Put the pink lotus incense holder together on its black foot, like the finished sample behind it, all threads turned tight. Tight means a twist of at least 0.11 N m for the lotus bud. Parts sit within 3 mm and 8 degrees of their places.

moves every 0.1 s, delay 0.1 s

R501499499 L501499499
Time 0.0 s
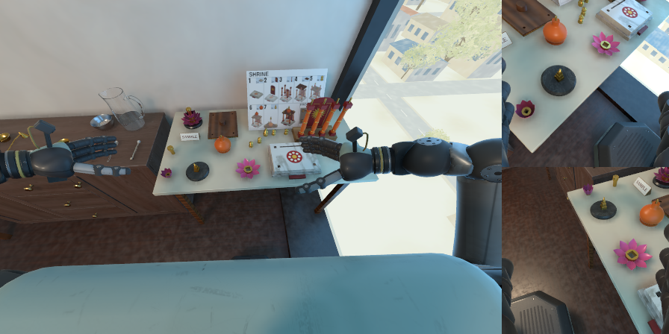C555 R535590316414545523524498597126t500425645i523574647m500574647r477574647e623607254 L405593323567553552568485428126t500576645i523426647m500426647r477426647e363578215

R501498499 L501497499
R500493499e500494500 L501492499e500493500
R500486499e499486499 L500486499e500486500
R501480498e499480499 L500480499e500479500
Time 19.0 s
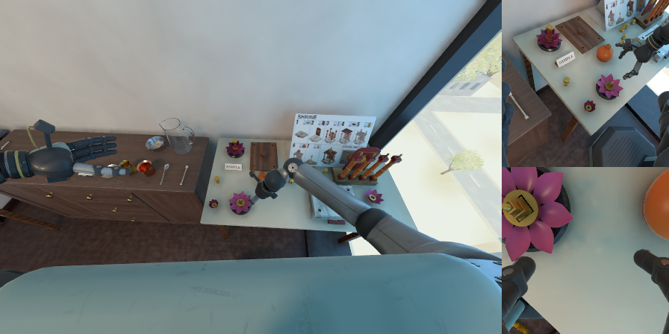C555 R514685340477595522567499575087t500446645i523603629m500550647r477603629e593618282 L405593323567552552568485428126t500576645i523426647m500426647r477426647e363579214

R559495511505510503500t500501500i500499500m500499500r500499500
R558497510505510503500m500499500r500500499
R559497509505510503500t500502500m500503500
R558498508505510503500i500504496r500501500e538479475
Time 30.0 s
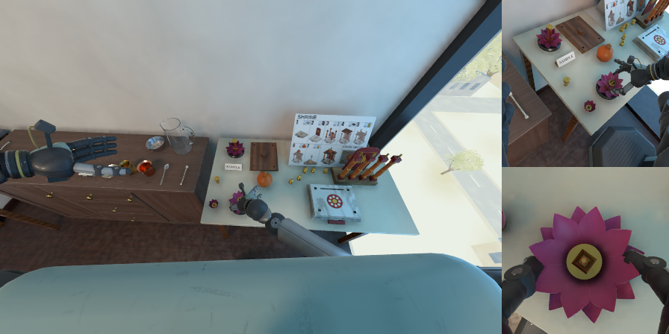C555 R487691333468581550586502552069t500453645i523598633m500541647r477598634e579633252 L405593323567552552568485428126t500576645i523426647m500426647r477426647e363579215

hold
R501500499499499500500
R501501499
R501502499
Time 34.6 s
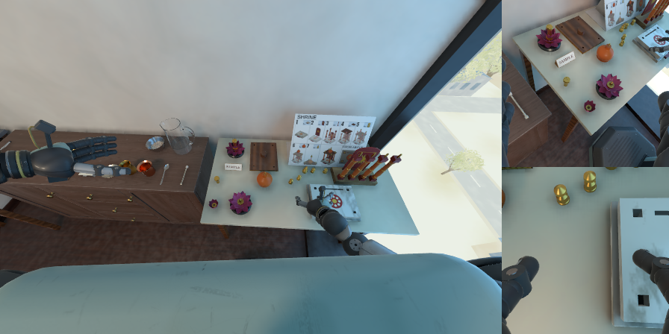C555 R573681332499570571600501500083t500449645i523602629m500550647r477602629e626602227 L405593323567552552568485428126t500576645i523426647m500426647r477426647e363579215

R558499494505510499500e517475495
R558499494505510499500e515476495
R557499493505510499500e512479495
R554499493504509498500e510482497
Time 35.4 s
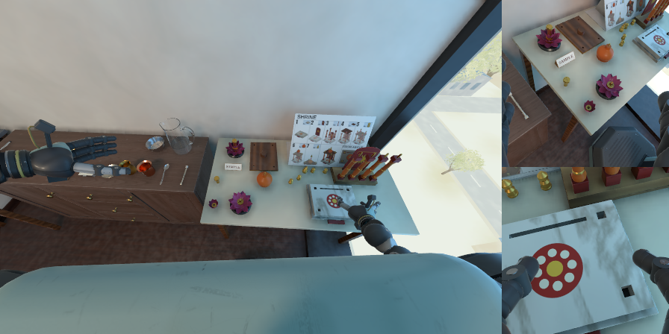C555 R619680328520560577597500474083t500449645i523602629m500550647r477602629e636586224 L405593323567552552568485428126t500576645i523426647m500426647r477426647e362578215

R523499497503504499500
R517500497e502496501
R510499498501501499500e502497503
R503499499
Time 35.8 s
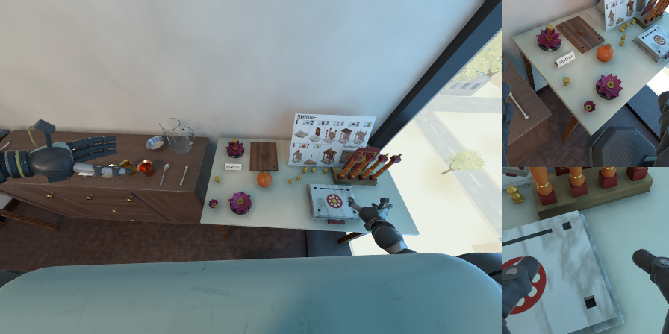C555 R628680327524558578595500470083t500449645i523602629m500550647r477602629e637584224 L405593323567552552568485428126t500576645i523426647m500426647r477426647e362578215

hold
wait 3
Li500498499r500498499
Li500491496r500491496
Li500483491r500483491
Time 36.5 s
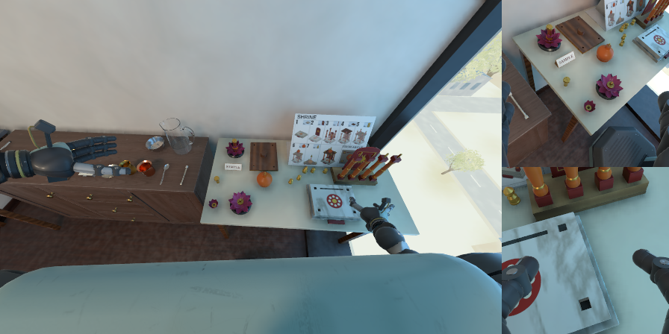C555 R628680327525557578595500470083t500449645i523602629m500550647r477602629e637584224 L405593323567553552568485428126t500576645i523425646m500426647r477425646e362578215

Li500481489r500481489
Li500480487r500480487
Li500486490r500486490
Li500491493r500491493
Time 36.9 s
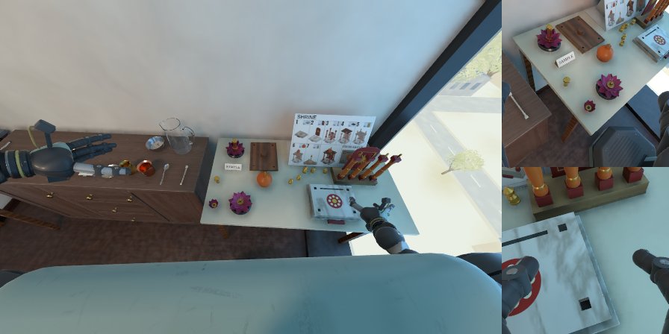C555 R628680327525557578595500470083t500449645i523602629m500550647r477602629e637584224 L405593323567553552568485428126t500576645i523403634m500426647r477403634e362578215

hold
hold
L505508499504500500500t500496500m500504500
L510519499508500501500t500493500m500507500
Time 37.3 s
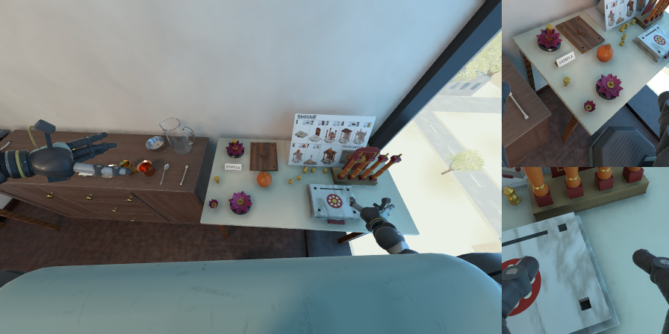C555 R628680327525557578595500470083t500449645i523602629m500550647r477602629e637584224 L405594323567551553568487427126t500575645i523399630m500427647r477399630e363580214

L513529499511500502500t500490500m500510500
L516535499513500502500t500489500m500510500
L520543500515500502500t500490500m500511500
L523548500517500502500t500492500m500511500e528529476
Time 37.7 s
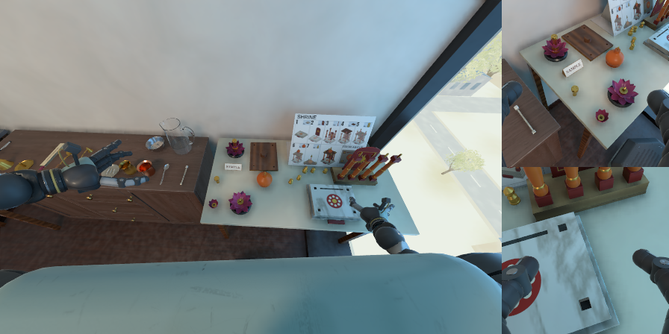C555 R628680327525557578595500470083t500449645i523602629m500550647r477602629e637584224 L412609324566542562567503426106t500563646i523399630m500439647r477399630e372591206

L524552500516499502500t500494500m500511500
L524552500513499503500t500495500m500511500
L525552501510499503500t500494499m500511500
L524552501506499502500t500493499m500511500
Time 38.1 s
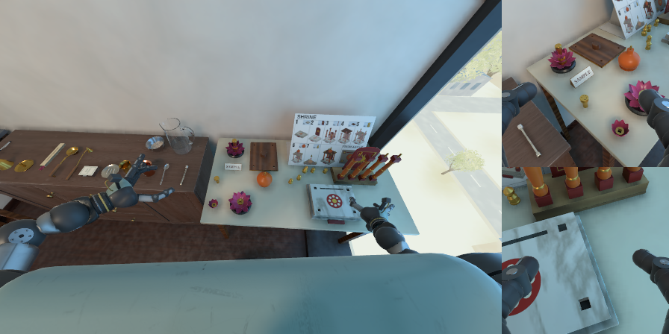C555 R628680327525557578595500470083t500449645i523602629m500550647r477602629e637584224 L423631325565531570567520429086t500556646i523399630m500453647r477399630e383603200

L524552501502499502500t500492499m500505500
L524551501499499503500t500491500m500505500
L525552502496500503500t500491500
L524551502493500502500t500491500
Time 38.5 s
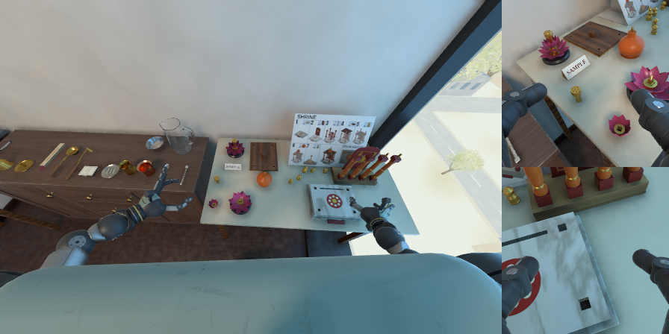C555 R628680327525557578595500470083t500449645i523602629m500550647r477602629e637584224 L434654326563533570567522429071t500548645i523399630m500459647r477399630e391611203

L523549502490499502500t500499500i500499499m500506499r500499499
L522546503488499502500t500493499i500501501m500517497r500501501
L520542504487500502500t500501500i500499499m500500499r500499499
L516537505487500502500t500498500m500496501
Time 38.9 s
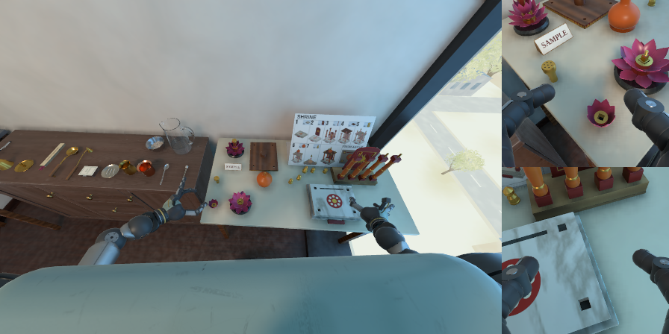C555 R628680327525557578595500470083t500449645i523602629m500550647r477602629e637584224 L444674328562545564567512427055t500542645i523399631m500470645r477399631e396618211

L513531505488500502500t500497500i500498498r500498498
L511525504490500501500t500498500
L508519504492500501500m500498500
L506514503494500501500i500497497r500497497
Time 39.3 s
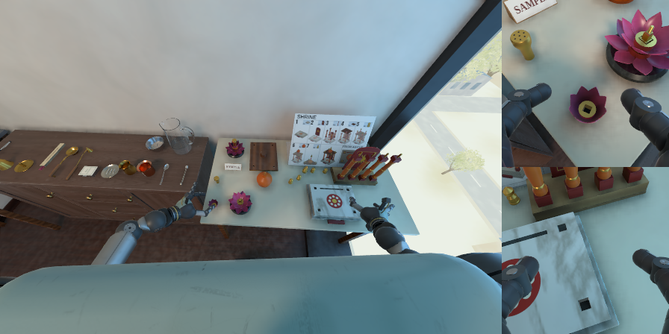C555 R628680327525557578595500470083t500449645i523602629m500550647r477602629e637584224 L449686330561556556567502426062t500541645i523400631m500462647r477400631e398623219

L503507502
hold
hold
hold
hold
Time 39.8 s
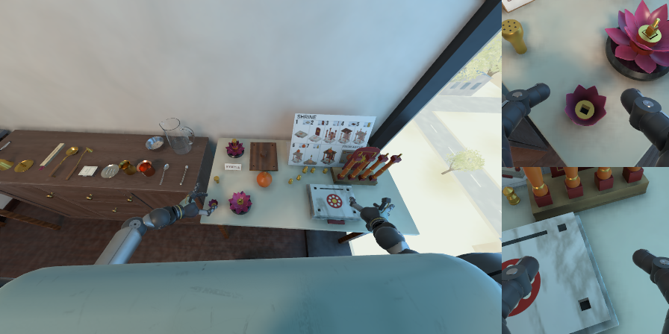C555 R628680327525557578595500470083t500449645i523602629m500550647r477602629e637584224 L450688331561557555567500426063t500541645i523399631m500461647r477399631e399623221

hold
L498499498
hold
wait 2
L502508500
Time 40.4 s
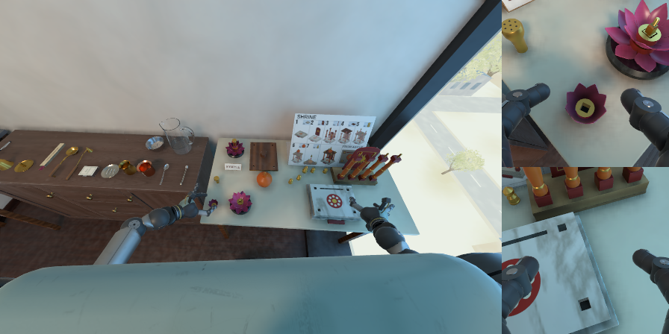C555 R628680327525557578595500470083t500449645i523602629m500550647r477602629e637584224 L449688331561557555567500426063t500541645i523399631m500461647r477399631e399623221

L504516501500501499500
L503520501
L501521500
L500518499
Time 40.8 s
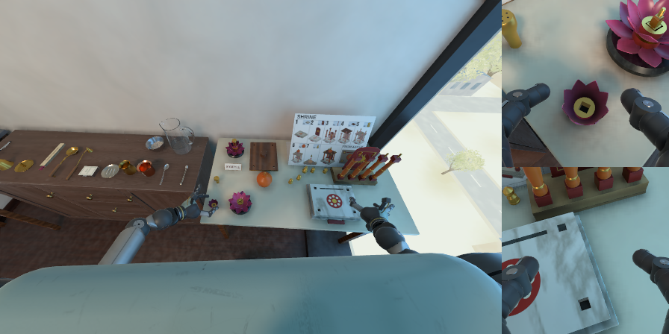C555 R628680327525557578595500470083t500449645i523602629m500550647r477602629e637584224 L450695331562557554566500425063t500541645i523399631m500461647r477399631e401625224

L500513498
hold
L499501499
hold
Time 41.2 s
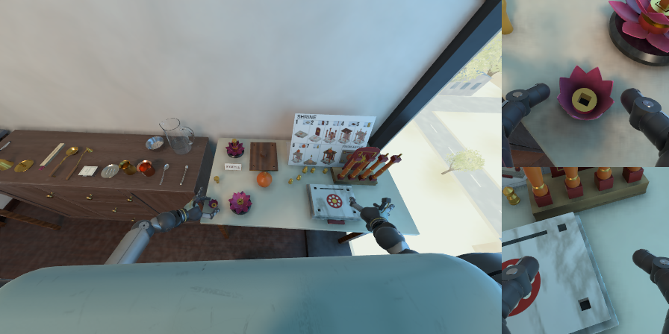C555 R628680327525557578595500470083t500449645i523602629m500550647r477602629e637584224 L451700331562557554566500425063t500541645i523399631m500461647r477399631e402626225

hold
L499500500t500498500i500498498m500502500r500498498
L499501500t500495500m500505500
hold
Lt500495500m500505500
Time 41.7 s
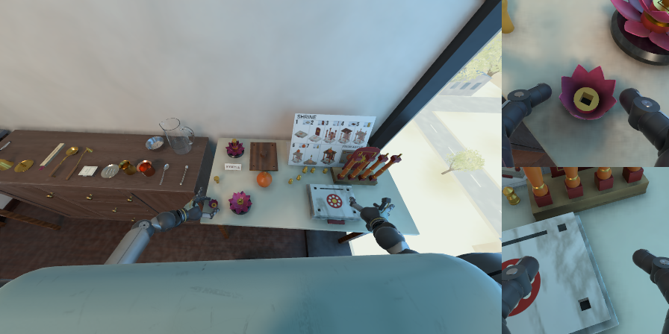C555 R628680327525557578595500470083t500449645i523602629m500550647r477602629e637584224 L450700331562557554566500425056t500538645i523400632m500464647r477400632e402626226

Lt500495500m500505500
Lt500495500m500505500
Lt500495500m500505500
Lt500495500m500505500
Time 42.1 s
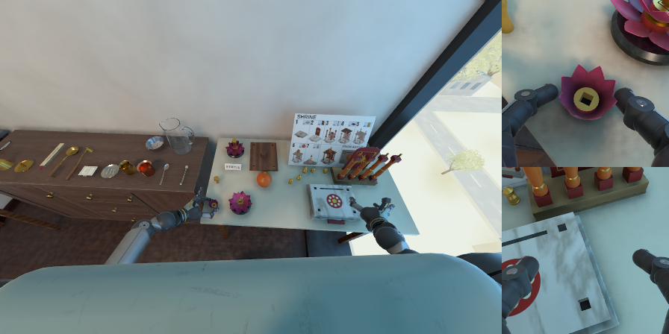C555 R628680327525557578595500470083t500449645i523602629m500550647r477602629e637584224 L450700331562557554566500425046t500534645i523400632m500469647r477400632e402626226

Lt500495500m500505500
Lt500499500m500505500
Lt500497499i500498498m500505499r500498498
Lt500495499i500501501m500508498r500501501
Li500503503r500503503
Lt500494499i500504503m500508498r500504503
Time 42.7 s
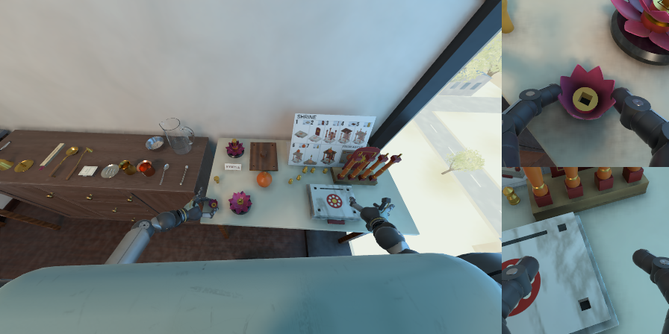C555 R628680327525557578595500470083t500449645i523602629m500550647r477602629e637584224 L450700331562557554566500425041t500531645i523402633m500472647r477402633e402626226

L500498499i500504503r500504503
L500493499i500504503r500504503
L501486499i500505503r500505503
L503479500500503499500
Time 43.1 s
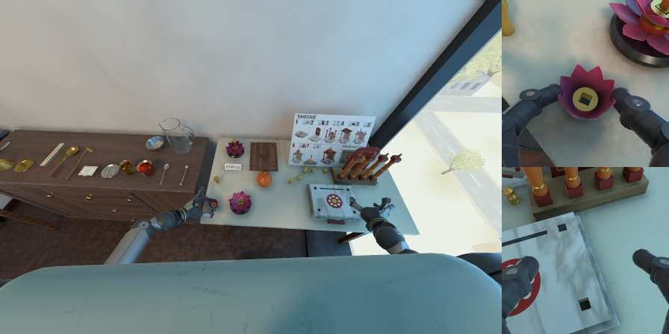C555 R628680327525557578595500470083t500449645i523602629m500550647r477602629e637584224 L451698331562557554566500425041t500531645i523407637m500472647r477407637e402625224

L507474500500506496500i500504502r500504503
L515472501500509494500i500505503r500505503
L525473501500512493500i500505503
L535478501500514494500r500501501
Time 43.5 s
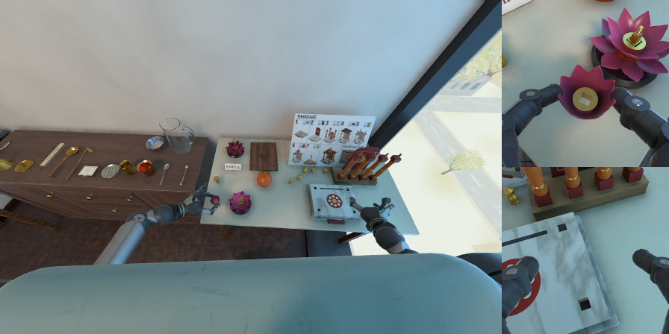C555 R628680327525557578595500470083t500449645i523602629m500550647r477602629e637584224 L458686332572552546556495417041t500531645i523413640m500472647r477413641e399624229

L543482501500516495500r500502501
L544484502501516498500r500501500
L538485503502514502500r500498499
L532488503502512505500r500500499
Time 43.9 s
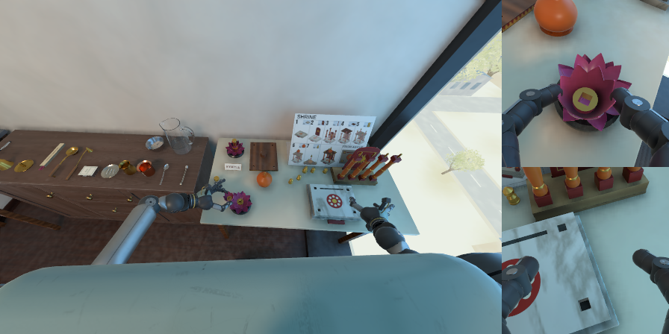C555 R628680327525557578595500470083t500449645i523602629m500550647r477602629e636584224 L476679333582550529536495407041t500531645i523415641m500472647r477414641e401626242

L525492503501510507500
L514502502501507507500r500500499
L506509501501505506500r500502501
L501508499
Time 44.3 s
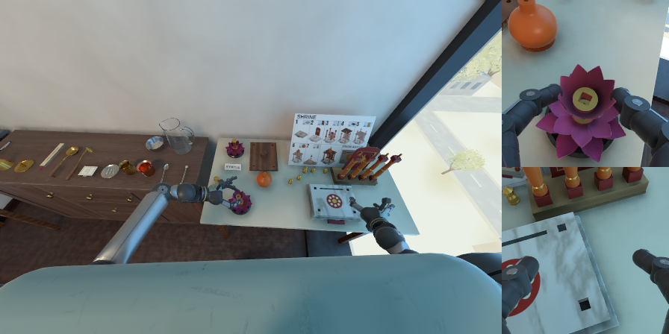C555 R628680327525557578595500470083t500449645i523602629m500550647r477602629e636584224 L483680334579557520525500403041t500531645i523415642m500472647r477414640e403626250

L499502499500501501500
hold
hold
L501504499
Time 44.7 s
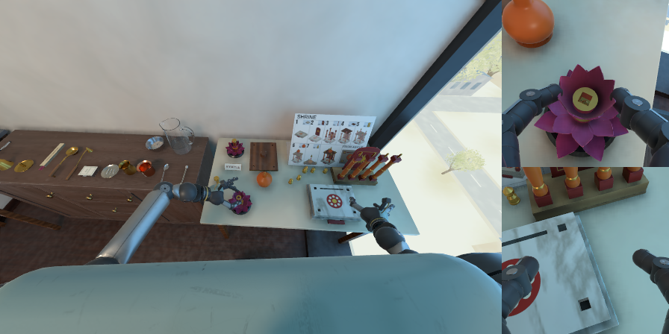C555 R628680327525557578595500470083t500449645i523602629m500550647r477602629e637584224 L483681334579558520524500403041t500531645i523415642m500472647r477416642e403626251

L502508499500501499500
L502509499
L500508499
hold
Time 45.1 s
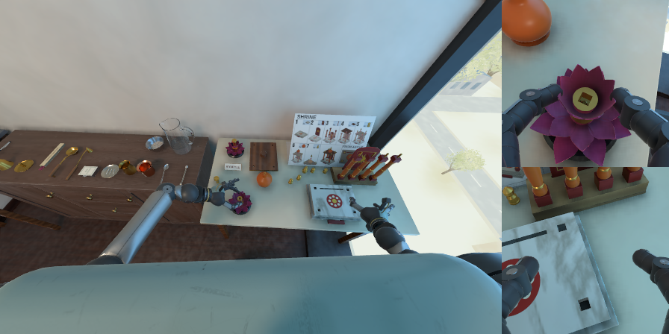C555 R628680327525557578595500470083t500449645i523602629m500550647r477602629e636584224 L484685334580558519523499403041t500531645i523415642m500472647r477416642e405626252

L498501499
hold
hold
L499500499500499500500
L499501500
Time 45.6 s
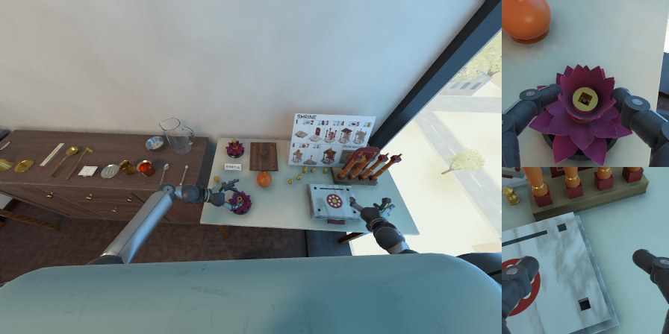C555 R628680327525557578595500470083t500449645i523602629m500550647r477602629e636584224 L484685334580558519524499403041t500531645i523415642m500472647r477416642e405626252

L499502499
L499503499
L500505499
L500505499
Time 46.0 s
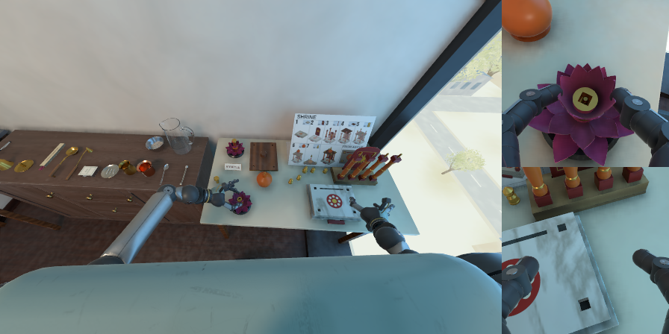C555 R628680327525557578595500470083t500449645i523602629m500550647r477602629e636584224 L484687334579558519524499403041t500531645i523415642m500472647r477416642e405627252

L499505499
L499505499
L499503499
hold
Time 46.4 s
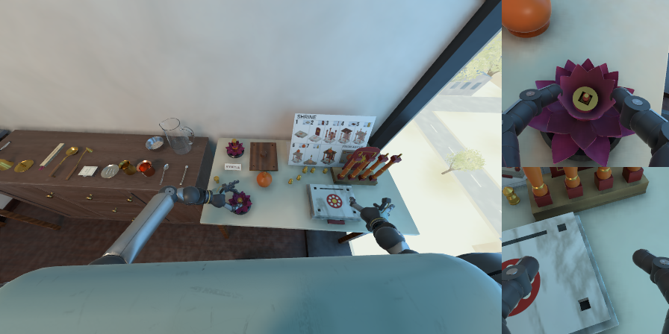C555 R628680327525557578595500470083t500449645i523602629m500550647r477602629e636584224 L484689334579558519524499403041t500531645i523415642m500472647r477416642e406627252

hold
Lt500496499m500506498
Lt500499500m500502500
Lt500501500m500499500
hold
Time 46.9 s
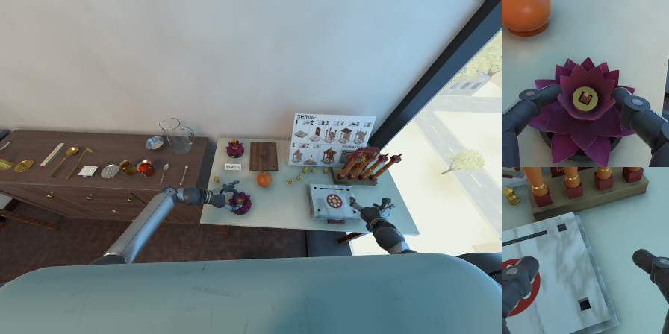C555 R628680327525557578595500470083t500449645i523602629m500550647r477602629e636584224 L484689334579558519524499403042t500532645i523415642m500472647r477416642e406627252

Lt500501500m500499500
Lt500501500m500499500
Lt500504500m500497500
Lt500507500i500494497m500493500r500494496
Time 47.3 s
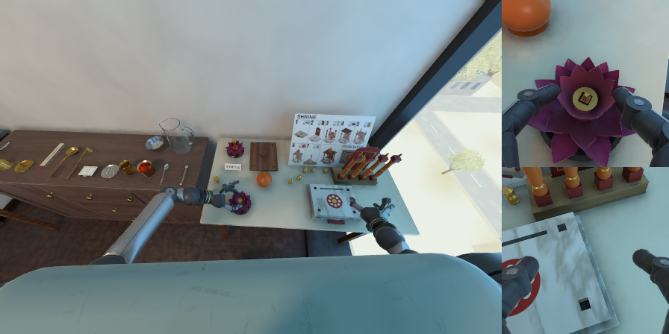C555 R628680327525557578595500470083t500449645i523602629m500550647r477602629e636584224 L484689334579558519524499403045t500533645i523415642m500470647r477416642e406627252

Lt500505500i500489493m500494500r500488493
Lt500503500i500487491r500486490
Lr500489492
Li500492494r500494495
